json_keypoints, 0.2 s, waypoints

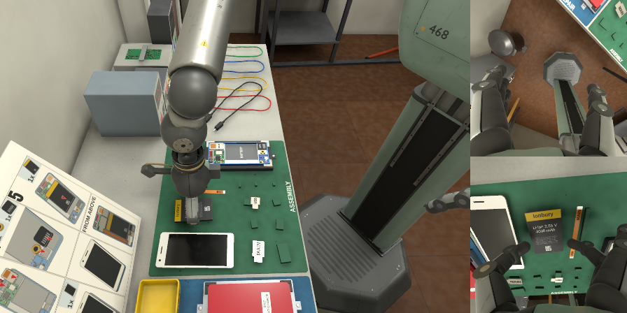R 598 -170 33, -2 0 -100, -53 -85 1, 58, tips 0 -39 136, 23 102 129, 0 37 138, -23 102 129. L 367 223 254, 0 0 -100, 0 -100 0, 126, tips 0 76 145, 23 -74 147, 0 -74 147, -23 -74 147. Base. Camera 744 168 625, -38 -52 -76, -82 56 3
{"right": {"points": [600.2, -170.0, 153.5, 618.7, -136.8, 33.2, 577.4, -202.9, 33.8], "thumb": [0.0, -38.6, 136.3], "index": [23.0, 102.4, 129.1], "middle": [0.0, 37.0, 137.7], "ring": [-23.0, 102.4, 129.4]}, "left": {"points": [367.5, 223.5, 374.3, 367.4, 150.4, 254.3, 367.2, 296.5, 254.3], "thumb": [0.0, 75.7, 144.9], "index": [23.0, -74.0, 146.6], "middle": [0.0, -74.0, 146.6], "ring": [-23.0, -74.0, 146.6]}, "base": [0.0, 0.0, 0.000]}

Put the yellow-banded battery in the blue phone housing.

{"right": {"points": [605.7, -168.5, 146.8, 623.6, -134.4, 26.6, 584.8, -202.2, 27.0], "thumb": [0.0, -37.9, 135.8], "index": [23.0, 101.8, 129.8], "middle": [0.0, 37.2, 137.8], "ring": [-23.0, 102.6, 129.3]}, "left": {"points": [367.2, 223.2, 374.4, 367.0, 150.2, 254.4, 366.8, 296.3, 254.4]}, "base": [0.0, 0.1, 0.000]}
